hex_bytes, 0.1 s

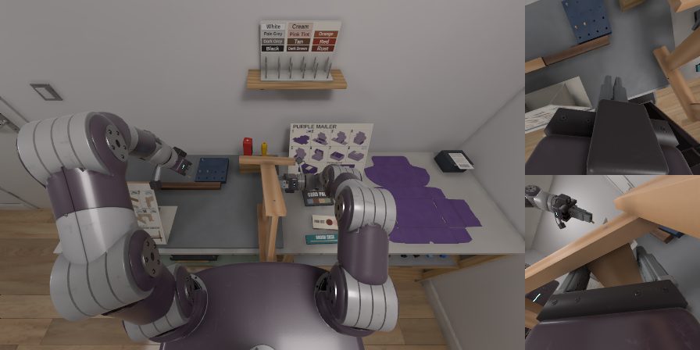R 18 682 481, -100 0 3, 2 66 75, 81. L -270 582 455, 17 93 34, 88 1 -47, 6. Base. Head -1 53. Camera 922, 0 80 60, 100 0 0

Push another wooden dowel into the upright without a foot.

81D8248008008008003B6804802802800800800FEC7C880B800800800
